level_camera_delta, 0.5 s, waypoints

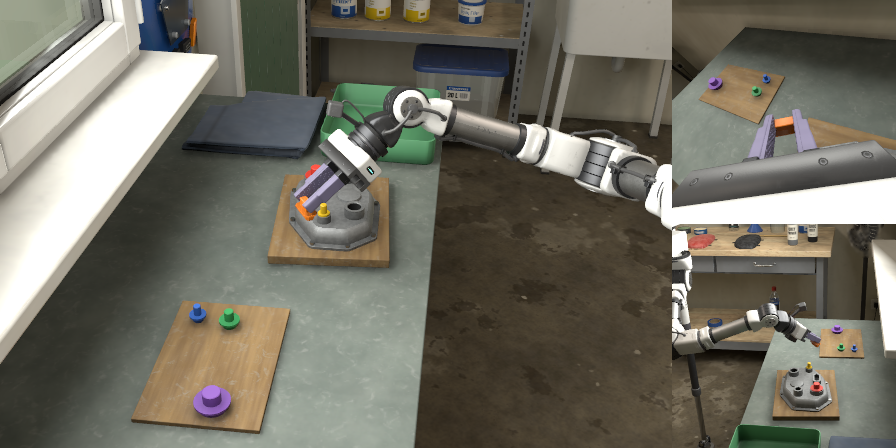R -44 673 1095, -73 59 -36, -44 0 90, 25. Base. Camera 821, 0 55 84, 100 -1 0

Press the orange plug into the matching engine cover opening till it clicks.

R557522642499559500476 B500500500
